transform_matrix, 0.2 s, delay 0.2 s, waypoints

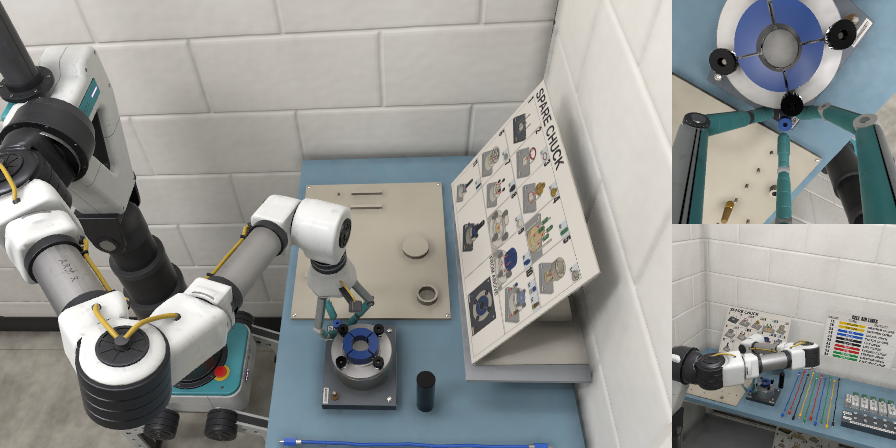R 470 -207 49, -1 2 -100, -100 -5 1, 29, tips 0 -21 199, 18 10 199, -19 10 200. Base. Camera 591 -821 1073, -10 64 -76, 99 5 -9
matrix: 0.050 -0.999 -0.011 0.470 -0.999 -0.050 0.016 -0.207 -0.017 0.010 -1.000 0.049; gripper: 0.029; thumb: 0.000 -0.021 0.199; index: 0.018 0.010 0.199; middle: -0.019 0.010 0.200
base: 0.000 0.000 0.000

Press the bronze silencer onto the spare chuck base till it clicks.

matrix: -0.258 -0.966 -0.004 0.463 -0.966 0.258 0.007 -0.131 -0.006 0.006 -1.000 0.083; thumb: 0.000 -0.020 0.199; index: 0.018 0.010 0.200; middle: -0.019 0.011 0.200
